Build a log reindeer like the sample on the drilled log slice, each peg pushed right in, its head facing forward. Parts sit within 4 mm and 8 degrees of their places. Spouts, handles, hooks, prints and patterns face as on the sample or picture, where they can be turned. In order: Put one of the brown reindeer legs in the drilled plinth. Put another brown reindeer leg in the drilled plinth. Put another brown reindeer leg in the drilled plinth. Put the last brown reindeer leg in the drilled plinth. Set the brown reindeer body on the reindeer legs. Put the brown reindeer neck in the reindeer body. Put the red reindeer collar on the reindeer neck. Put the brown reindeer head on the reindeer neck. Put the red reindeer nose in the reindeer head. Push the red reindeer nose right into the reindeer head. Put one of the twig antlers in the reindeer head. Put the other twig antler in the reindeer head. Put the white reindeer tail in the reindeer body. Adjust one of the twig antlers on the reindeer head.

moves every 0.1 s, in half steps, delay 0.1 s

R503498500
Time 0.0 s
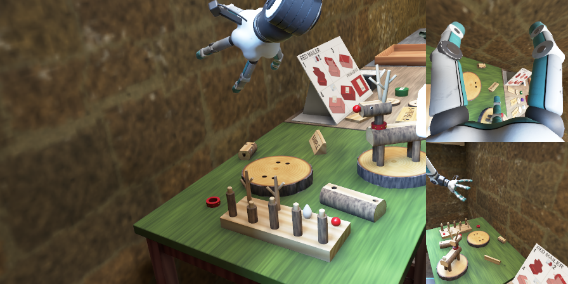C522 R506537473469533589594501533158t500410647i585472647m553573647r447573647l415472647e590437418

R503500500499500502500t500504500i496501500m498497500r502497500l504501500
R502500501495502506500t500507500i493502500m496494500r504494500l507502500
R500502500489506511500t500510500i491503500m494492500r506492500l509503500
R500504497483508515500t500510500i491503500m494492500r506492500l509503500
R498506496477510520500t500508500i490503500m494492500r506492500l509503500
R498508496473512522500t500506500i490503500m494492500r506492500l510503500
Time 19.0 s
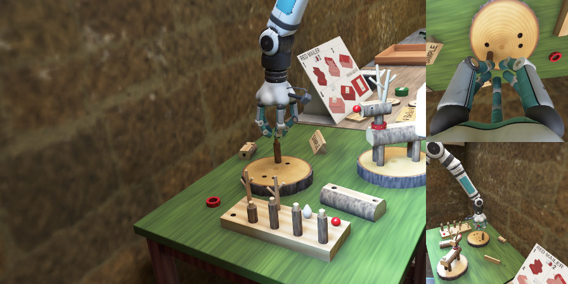C522 R524601507486598513403484518024t500480646i519494646m512516647r488516646l481494646e575457461

R486476401515496519500
R486482403509496517500
R487486412505494514500
R491490430501496508500
R492494448499496504500
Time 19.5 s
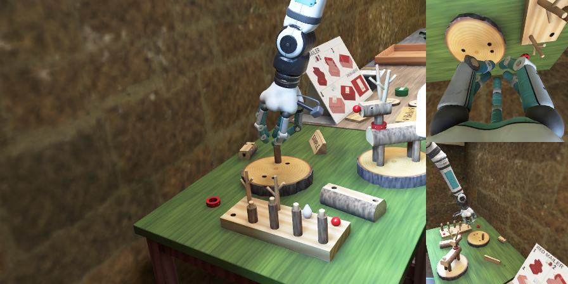C522 R521598486474595518405471513024t500480646i519494646m512516647r488516646l481494646e577448447

R493496460
R495496458497498500500
R491494443496498499500
R489496423492496497500
R485500408490494493500
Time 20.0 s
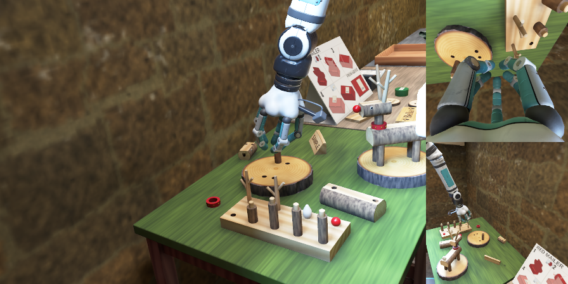C522 R518597471474595514405472512024t500480646i519494646m512516647r488516646l481494646e576446441

R481504400487494487500
R480508399486494482500
R482516403487494477500
R485528418488496476500
R488536437490496477500
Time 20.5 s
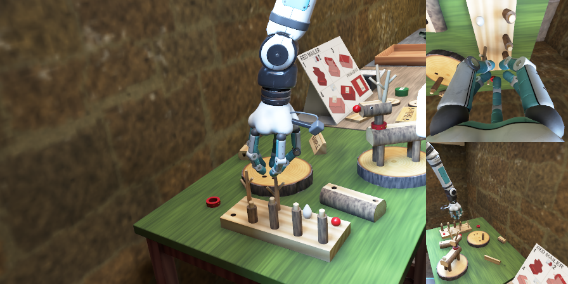C522 R513601446490599504401490509024t500480646i519494646m512516647r488516646l481494646e568449432

R494534462493498482500
R499524482496498489500
R502510494
R501502498498500499500
R503500500
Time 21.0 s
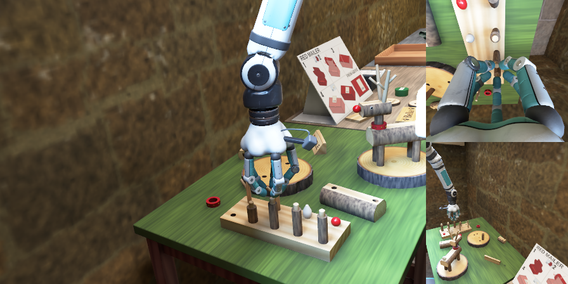C522 R512607440500600500400500508024t500480646i519494646m512516647r488516646l481494646e561454430

R503500500
hold
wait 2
R503504500
R503514500
R502524501
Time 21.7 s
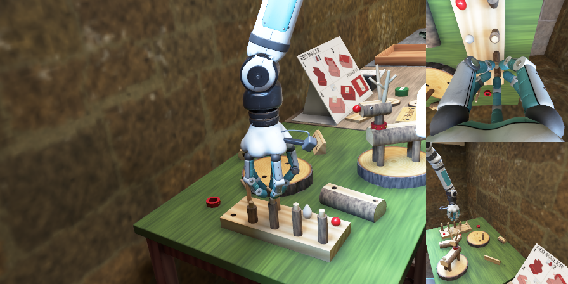C522 R512608440500600500400500508024t500480646i519494646m512516647r488516646l481494646e559456431

R502530501
R503526502
R504516501
R503506500
R503502500
